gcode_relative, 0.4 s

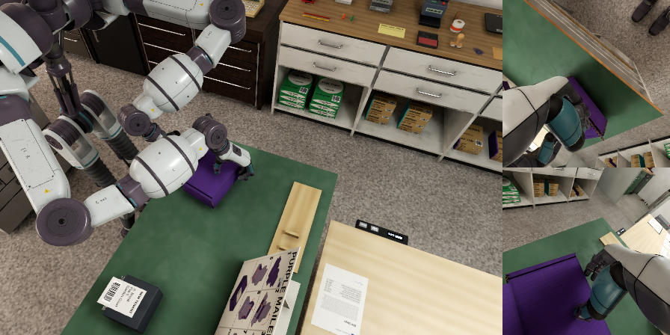R 619 -31 920, -23 -9 -97, 89 38 -25, 68, tips 21 9 153, 30 98 154, 5 96 154. L 451 -10 963, 49 75 -44, -19 59 79, 0, tips 29 -55 100, 25 -76 158, 8 -54 93. Base. Camera 903 -651 1879, -19 56 -81, 94 35 3

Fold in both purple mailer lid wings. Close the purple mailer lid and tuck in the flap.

T1 G91 G1 X0.0 Y0.0 Z0.0 A0.0 B0.0 C0.0 S50.8
T1 M100 (thumb) 0.3 3.2 0.0
T1 M100 (index) 0.0 -2.2 0.0
T1 M100 (middle) 0.0 -1.4 0.1
T2 G91 G1 X-1.2 Y0.6 Z-1.4
T2 M100 (index) 1.9 7.9 -3.0
